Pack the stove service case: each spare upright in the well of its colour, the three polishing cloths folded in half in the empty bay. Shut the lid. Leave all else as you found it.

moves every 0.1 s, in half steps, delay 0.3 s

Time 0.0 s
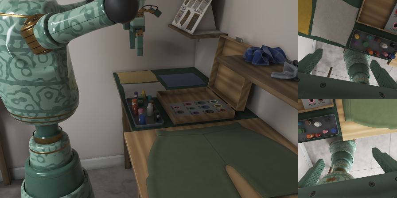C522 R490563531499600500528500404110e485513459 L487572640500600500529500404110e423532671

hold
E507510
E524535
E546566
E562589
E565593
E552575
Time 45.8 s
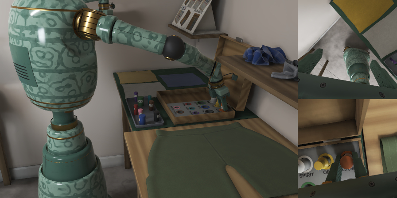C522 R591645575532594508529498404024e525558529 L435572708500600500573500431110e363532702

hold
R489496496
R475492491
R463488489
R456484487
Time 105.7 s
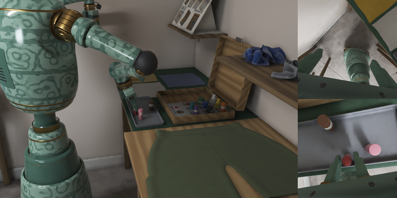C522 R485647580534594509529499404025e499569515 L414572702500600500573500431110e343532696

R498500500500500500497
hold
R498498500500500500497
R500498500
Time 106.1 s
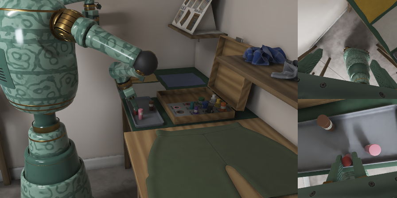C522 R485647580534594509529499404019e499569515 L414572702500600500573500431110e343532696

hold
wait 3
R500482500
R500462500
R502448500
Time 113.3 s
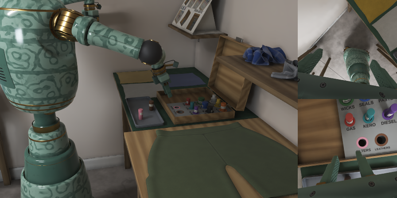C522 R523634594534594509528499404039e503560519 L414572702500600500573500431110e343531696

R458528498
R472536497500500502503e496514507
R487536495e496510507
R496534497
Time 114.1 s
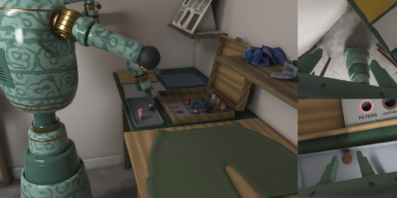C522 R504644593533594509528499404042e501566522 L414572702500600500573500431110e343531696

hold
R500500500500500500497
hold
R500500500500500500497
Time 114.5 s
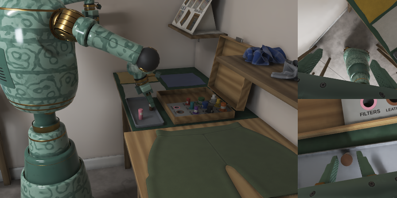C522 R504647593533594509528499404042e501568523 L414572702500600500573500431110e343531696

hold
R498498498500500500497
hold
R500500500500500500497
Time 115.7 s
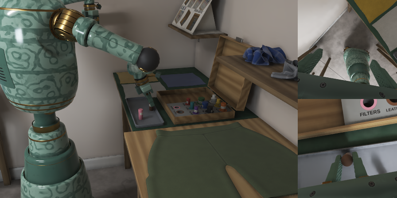C522 R504647593533594509528499404024e501568523 L414572702500600500573500431110e343531696

R500500498
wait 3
R500480500
R500460500
R506446501
R514440501
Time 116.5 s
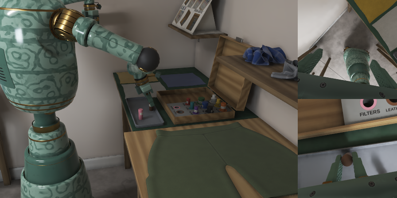C522 R504647593533594509528499404023e501568523 L414572702500600500573500431110e343531696

R531448488
R549464471
R562478455
R566490444
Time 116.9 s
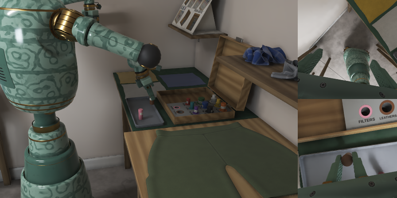C522 R506637594533594509528499404023e502563521 L414572702500600500573500431110e343531696

R567494442
R566494444
R559494448
R554496454
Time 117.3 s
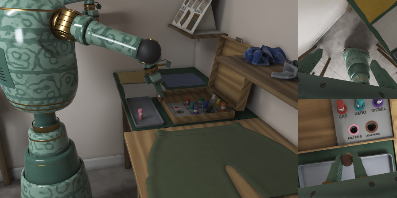C522 R518631585533594509528499404023e502557511 L414572701500600500573500431110e343531696

R546502464
R538508475
R527516487
R521522498
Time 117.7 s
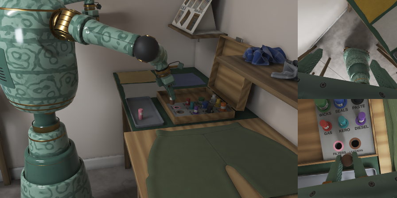C522 R531631574533594508528499404023e500553503 L414572701500600500573500431110e343531696

R516522503
R512518502
R504510501
hold
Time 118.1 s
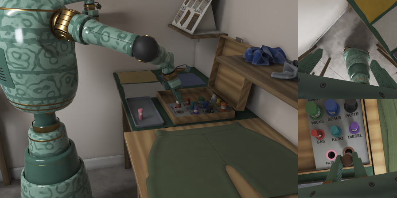C522 R537634571532594508528499404023e499553502 L414572701500600500573500431110e343531696

hold
hold
R500500500
R500504500
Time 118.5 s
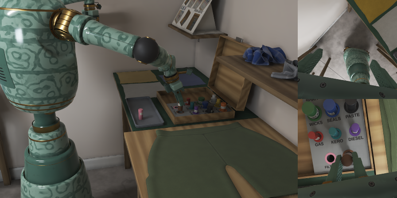C522 R539637571533594508528499404023e500555504 L414572701500600500573500431110e343531696

R500508500
R500512500
R500512500
R498510500
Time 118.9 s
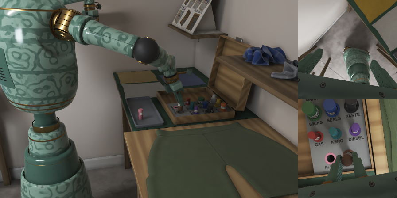C522 R539637571533594508528499404023e500555504 L414572702500600500573500431110e343531696

R498508500
R500508500e503496505
R500508500
R500508500
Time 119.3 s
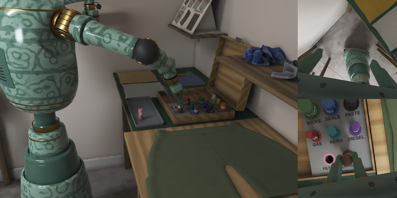C522 R539640571533594508528499404023e500556505 L414572702500600500573500431110e343531696

R498510500
R500510500
R500510500
R500510500
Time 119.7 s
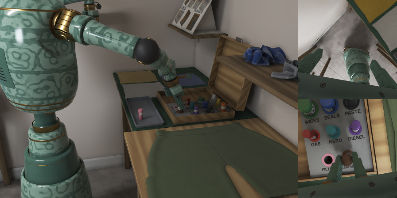C522 R539642571533594508528499404023e500556505 L414572702500600500573500431110e343531696

R498510498
R498510498
R500508500
R500500500
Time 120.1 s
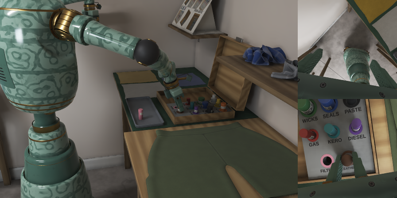C522 R539644571533594508528499404023e500557506 L414572702500600500573500431110e343531696

hold
hold
hold
hold
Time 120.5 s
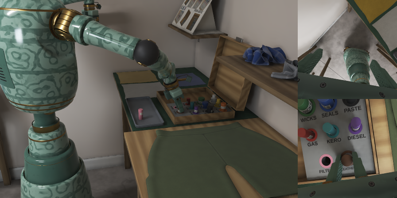C522 R539645571533594508528499404023e500557506 L414572702500600500573500431110e343531696

hold
R498500500500500500510
hold
R500498500
hold
R500498500
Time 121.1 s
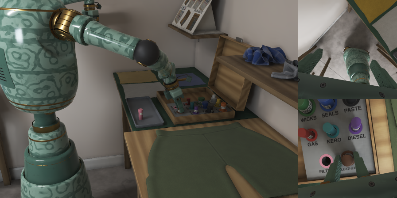C522 R539645571533594508528499404033e500557506 L414572702500600500573500431110e343531696

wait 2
R496484499
R493470496
R485460493
R473460493500498500500
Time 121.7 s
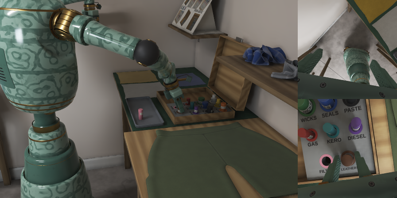C522 R539645571533594508528499404033e500557506 L414572702500600500573500431110e343531696

R455466491
R436478492500500500503
R422492493
R413500495
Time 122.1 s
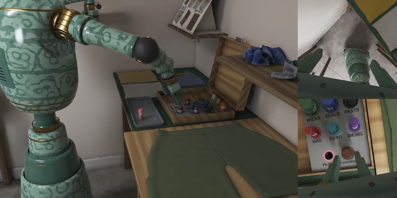C522 R536638570533594509529499404033e499554502 L414572702500600500573500431110e343531696

R411504497
R413504497
R415504495
R421504497500500500503
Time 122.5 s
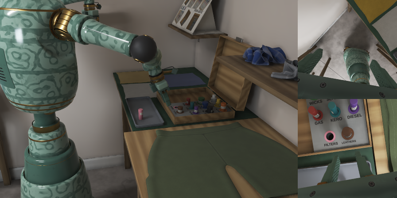C522 R518635569533594509529499404036e497552498 L414572702500600500573500431110e343531696

R427508496
R438514496
R456524495
R473532495
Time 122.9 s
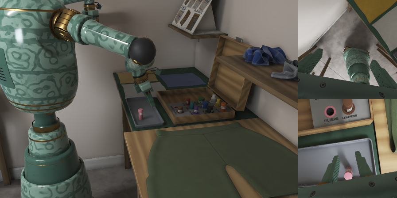C522 R501636568534594509529499404039e497556498 L414572701500600500573500431110e343531696

R487534495
R494532499
R498528500
R500522498
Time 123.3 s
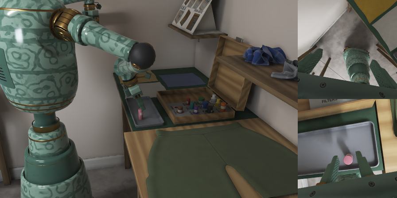C522 R492641567534594509529499404039e497560500 L414572702500600500573500431110e343531696

R500512500e503500507
hold
R500498500
hold
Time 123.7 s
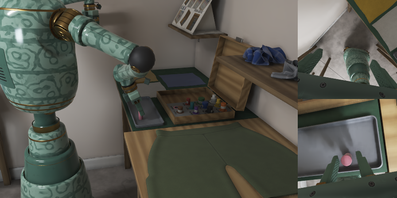C522 R492647567533594509529499404039e497562502 L414572702500600500573500431110e343531696

R500500498500500500497
hold
R500498500500500500497
hold
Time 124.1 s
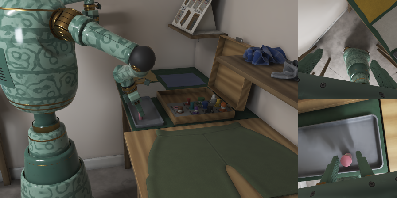C522 R492647567534594509529499404036e497562502 L414572702500600500573500431110e343531696

R498498500500500500497
R498500500
R500500500500500500497
R500500500
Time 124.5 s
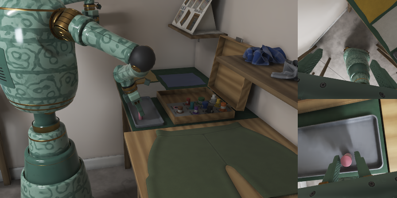C522 R492647567534594509529499404030e497562502 L414572702500600500573500431110e343531696

R500500500500500500497
hold
R500498500500500500497
hold
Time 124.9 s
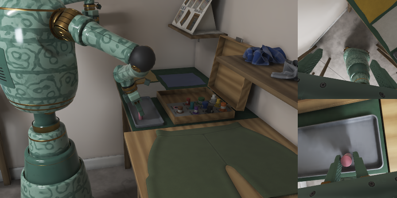C522 R492647567533594509529499404024e497562502 L414572702500600500573500431110e343531696

R500498498500500500497
R498500498
R498500500
hold
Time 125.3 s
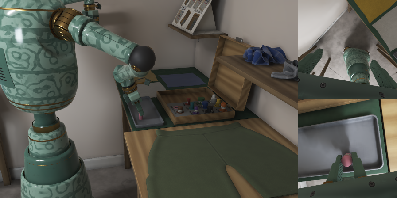C522 R492647567533594509529499404021e497562502 L414572702500600500573500431110e343531696

hold
hold
R500482500
R500464500
R506452501
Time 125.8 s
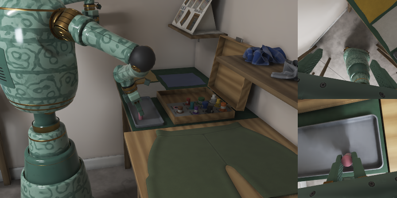C522 R492647567533594509529499404021e497562502 L414572702500600500573500431110e343531696

R514448503
R533452511
R551464520
R566478527
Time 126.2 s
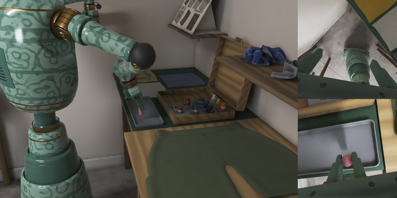C522 R493639567533594509529499404021e497559500 L414572702500600500573500431110e343531696

R573488531
R577492532
R577492532
R574490529
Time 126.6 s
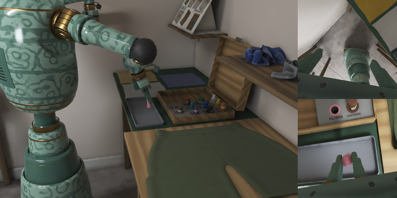C522 R506633573533594508529499404021e498555501 L414572702500600500573500431110e343531696

R568490528
R562492525
R557496523e511500527
R545502519
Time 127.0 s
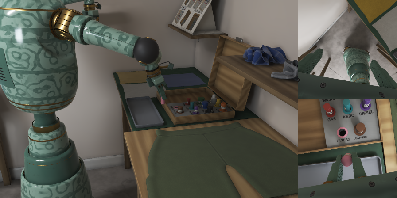C522 R520631578533594508529498404021e500555505 L414572702500600500573500431110e343531696

R536510515
R527518509
R519522506
R514520503
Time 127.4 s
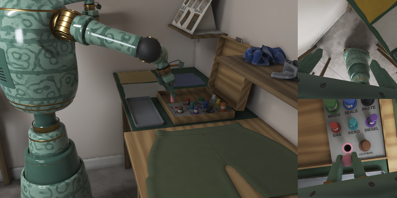C522 R531632583533594508529498404021e502556510 L414572702500600500573500431110e343532696

R510516502
R504508501
hold
hold
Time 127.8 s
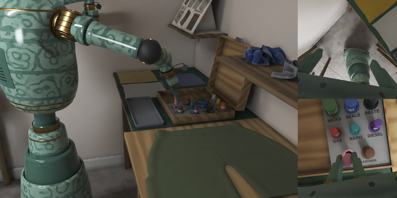C522 R536636584533594508529498404021e502558513 L414572702500600500573500431110e343531696

hold
R500502498
R498506498
R498510498
R498512500
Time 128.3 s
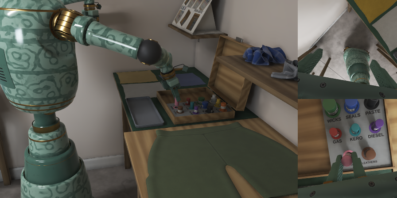C522 R536637585533594508529498404021e502558514 L414572702500600500573500431110e343531696

R498510500
R498508500
R500508500
R500510500
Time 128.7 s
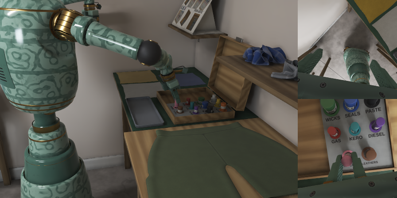C522 R536639584533594508529498404021e502559514 L414572702500600500573500431110e343531696

R500510500
R498510498
R498510498
R500510500
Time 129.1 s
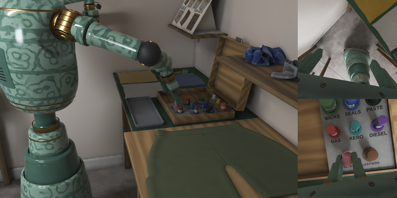C522 R536641584533594508529498404021e502560515 L414572702500600500573500431110e343531696

R500508500
R500510500
R498510500
R498510500
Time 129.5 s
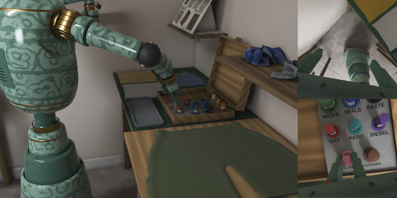C522 R536644584533594508529498404021e502561515 L414572701500600500573500431110e343531696

R500508500
R500498500
hold
hold
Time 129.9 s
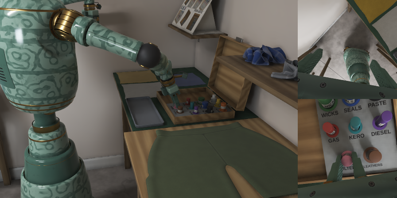C522 R536645584533594508529498404021e502562516 L414572701500600500573500431110e343531696

hold
hold
hold
R498500500500500500510
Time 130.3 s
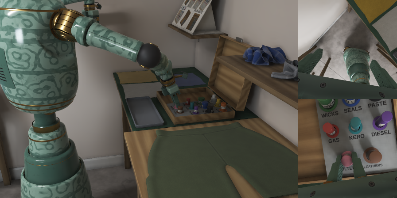C522 R536645584533594508529498404021e502562516 L414572702500600500573500431110e343531696

hold
hold
hold
R500500498
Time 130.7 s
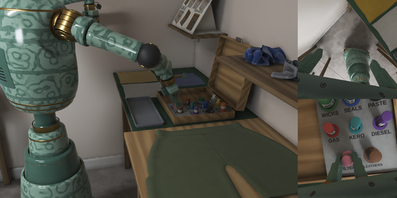C522 R536645584533594508529498404031e502562516 L414572702500600500573500431110e343531696

hold
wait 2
R496482499 L498504498500506500500
R492464500 L496512497500510500496
R486450499 L495518495500514500500
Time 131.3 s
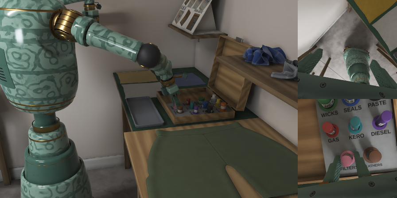C522 R536646584533594508529498404031e502562516 L414572702500600500573500431110e343531696

R476446499 L493520495500518500496
R460450504498496500500 L493524493500522500500
R449458512498492502500 L493528493500526500497
R440474525496482501500 L493532493500528500500
